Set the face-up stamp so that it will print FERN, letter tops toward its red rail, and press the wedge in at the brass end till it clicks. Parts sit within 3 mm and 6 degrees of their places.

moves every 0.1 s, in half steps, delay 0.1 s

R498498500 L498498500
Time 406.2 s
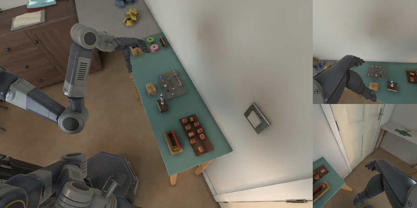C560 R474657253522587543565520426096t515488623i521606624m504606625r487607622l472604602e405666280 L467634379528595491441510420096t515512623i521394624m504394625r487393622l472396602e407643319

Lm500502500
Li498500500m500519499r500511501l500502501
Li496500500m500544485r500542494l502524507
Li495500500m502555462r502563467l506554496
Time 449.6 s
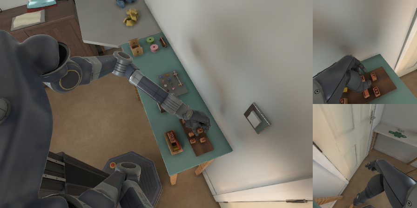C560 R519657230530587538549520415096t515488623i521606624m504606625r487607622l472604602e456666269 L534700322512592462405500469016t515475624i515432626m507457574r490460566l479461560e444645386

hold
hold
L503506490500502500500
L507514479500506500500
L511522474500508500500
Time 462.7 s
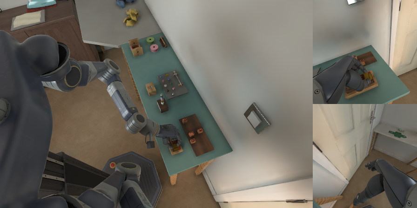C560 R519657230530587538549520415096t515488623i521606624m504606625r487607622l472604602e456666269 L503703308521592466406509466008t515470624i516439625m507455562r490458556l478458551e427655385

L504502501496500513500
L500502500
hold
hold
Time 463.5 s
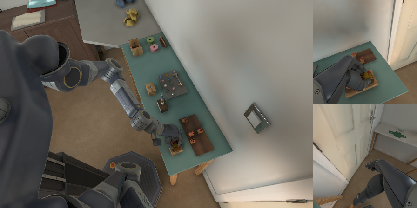C560 R519657230530587538549520415096t515488623i521606624m504606625r487607622l472604602e456666269 L503704309512593464406500466010t515471624i516437626m507455562r490458556l478458551e430654385

L498500500500500498500t500504500i500497500
L498496500t500504500i500494500m500500502r500501502l500501501
L498486500i500492500m500501507r500502506l501503503
L498478498502500500500t500501500i500495500m500501509r500501505l500501504
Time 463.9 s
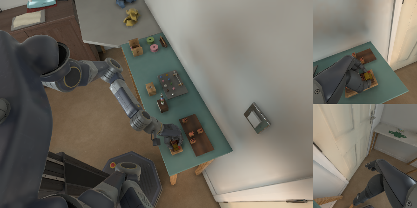C560 R519657230530587538549520415096t515488623i521606624m504606625r487607622l472604602e456666269 L503703309513593464406500466018t515476624i516432625m507456565r490459558l478459552e429654385

L495480493512500502500i499498500m500501507l501501503e527498492
L491486491525500505500m500500505r500500502l501501505
L488492487531500506500i500501500r500500502
L488496487533500506500i500501500r500500502l501500504
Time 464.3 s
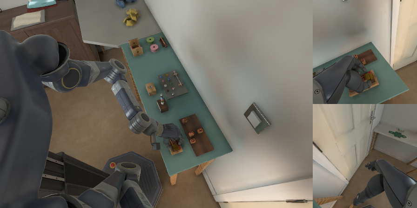C560 R519657230530587538549520415096t515488623i521606624m504606625r487607622l472604602e456666269 L502700308511596476406502466018t515476624i515429625m507457573r490459562l479461557e434654383

L486498488533500506500r500500502l500500502
L487500490531500506500r500500502
L487500490531498506500r500500502e544504454
L488502489531498504500
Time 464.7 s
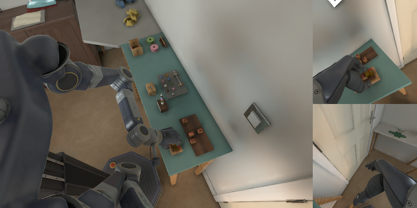C560 R519657230530587538549520415096t515488623i521606624m504606625r487607622l472604602e456666269 L499700307506600500406506467018t515476624i515430625m507457574r490459565l478461559e444657373

L491506491525500503500r500501501
L493510495514500502500
L496512499506500501500
L496514501
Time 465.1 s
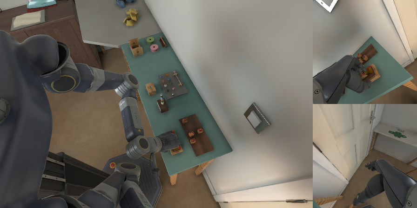C560 R519657229530587538549520415096t515488623i521606624m504606625r487607622l472604602e456666269 L498702306504599516406509468018t515476624i515430625m507457574r490460566l478461559e450657365

L496518501
L496522501
L496524501
L496528501
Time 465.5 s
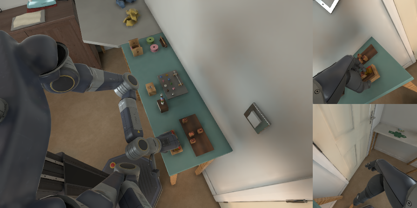C560 R518656229530587538549520415096t515488623i521606624m504606625r487607622l472604602e456666269 L498702305506598516406511468018t515476624i514430625m507457574r490460566l478461559e450657365

Lm499500501
L494528501
L494528501499500508500i501499502
hold
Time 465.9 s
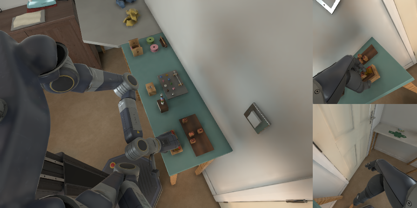C560 R518657229530587538549520415096t515488623i521606624m504606625r487607622l472604602e456666269 L498702306507598516406512468018t515476624i515431624m506457574r490460566l478461559e450658365

L494524501t500505500i501493502
L494506501t500514500i502482501
L497482506497500508500t500515500i502478500
L497452527488502500500i502479500e491486540
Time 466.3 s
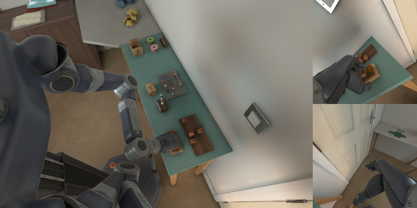C560 R519657229530587538549520415096t515488623i521606624m504606625r487607622l472604602e456666269 L497702305505598517406510468031t515485625i516420626m506457574r490460566l478461559e450658364

L490432546481502490500i500496500e472474574
L484438563474502487500i499504500e444466594
L483454571472504486500i498507500e422454607
L482462573470504484500e404440612
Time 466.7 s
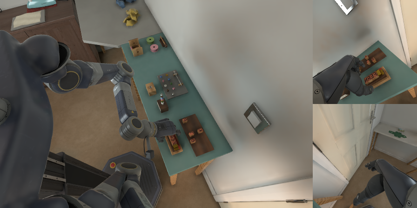C560 R519657230530587538549520415096t515488623i521606624m504606625r487607622l472604602e456666269 L496688318514599498406513468043t515492624i516413626m506457574r490460566l478461559e439650384

L484466573470504484500e392426601
L486470564474504485500
L487474552478504489500
L491482538485504492500
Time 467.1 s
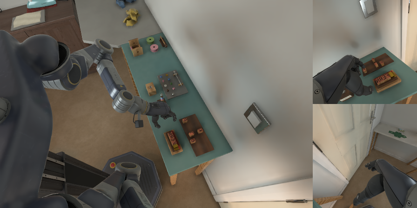C560 R519656230530587538549520415096t515488623i521606624m504606625r487607622l472604602e456666269 L493682330524595480407516468042t515492624i515415626m506457574r490460566l478461559e421638400

L493488523489502493500
L497494510
hold
hold
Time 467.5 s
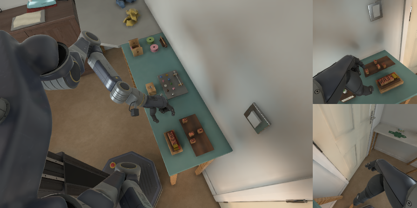C560 R519656230530587538549520415096t515488623i521606624m504606625r487607622l472604602e456666269 L492680334527592473407518468042t515492624i515415626m506457574r490460566l478461559e409630404

hold
hold
hold
hold
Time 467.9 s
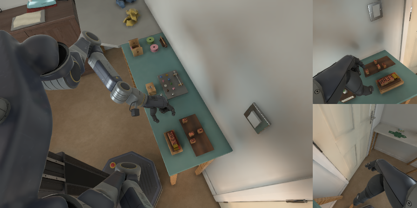C560 R519657230530587538549520415096t515488623i521606624m504606625r487607622l472604602e456666269 L492680334527593473407518468042t515492624i515415626m506457574r490460566l478461559e409630404

hold
hold
hold
hold
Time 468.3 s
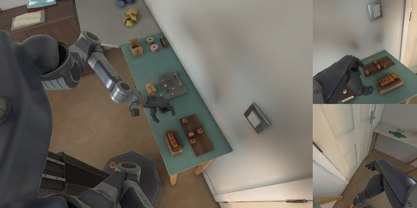C560 R519657230530587538549520415096t515488623i521606624m504606625r487607622l472604602e456666269 L492680334527593473407518468042t515492624i515415626m506457574r490460566l478461559e409630404

done
